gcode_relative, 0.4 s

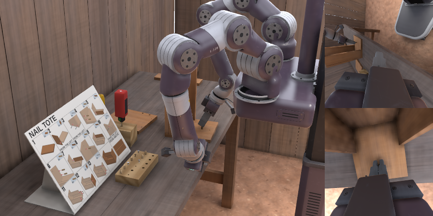R 337 -212 807, 43 3 -90, 7 -100 0, 6. L 208 223 894, -1 -75 -67, 0 67 -75, 0. Base. Camera -126 1428 1663, 33 -84 -42, -93 -37 0

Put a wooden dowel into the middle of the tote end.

T1 G91 G1 X-0.4 Y0.1 Z-7.9 A0.0 B0.0 C0.0 S0.0
